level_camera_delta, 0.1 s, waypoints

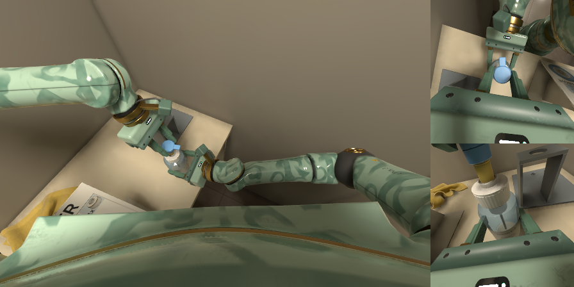R -129 525 206, -87 37 32, 35 0 94, 66. L -131 404 207, 33 93 -12, -37 1 -93, 34. Base. Camera 587, 0 88 47, 100 0 0

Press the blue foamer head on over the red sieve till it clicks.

R500500500500500500497 L499502498500500501489 B500500500
